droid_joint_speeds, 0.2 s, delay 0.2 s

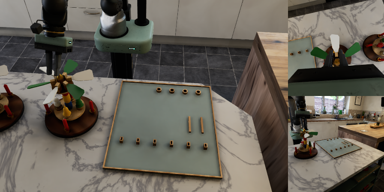R joints 28 24 30 87 -21 43 16, 675 -79 1135, 49 -8 -87, -13 -99 1, 17. Torso joints 521. Base. Camera 1302 287 1699, -69 -6 -72, -9 100 0

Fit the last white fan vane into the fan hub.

[0.00, 0.00, 0.00, 0.00, 0.00, 0.00, 0.00, 0.85, 0.000, 0.000, 0.000, 0.00]
